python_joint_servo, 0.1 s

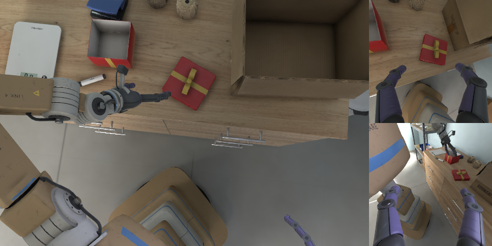R joints 81 44 -70 106 -55 41 152, 321 -68 1150, -31 83 -46, 94 32 -4, 126, tips 0 -74 146, 0 74 147. L joints 4 115 -38 141 -17 -28 -112, 331 438 1010, 60 0 -80, 50 -78 38, 106, tips 0 62 146, 0 -61 147. Torso joints 567. Camera 285 210 1877, 8 10 -99, 78 -62 0
right.servo_j([1.418, 0.776, -1.213, 1.857, -0.964, 0.709, 2.656])
right.gripper.move(0.126)
right.move_thumb(0.000, -0.074, 0.146)
right.move_index(0.000, 0.074, 0.147)
left.servo_j([0.071, 2.008, -0.655, 2.457, -0.304, -0.491, -1.963])
left.gripper.move(0.106)
left.move_thumb(0.000, 0.062, 0.146)
left.move_index(0.000, -0.061, 0.147)
torso.move(0.567)

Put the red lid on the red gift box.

left.servo_j([-0.034, 1.781, -0.572, 2.385, -0.359, -0.664, -2.124])
left.gripper.move(0.091)
left.move_thumb(0.000, 0.057, 0.146)
left.move_index(0.000, -0.050, 0.147)
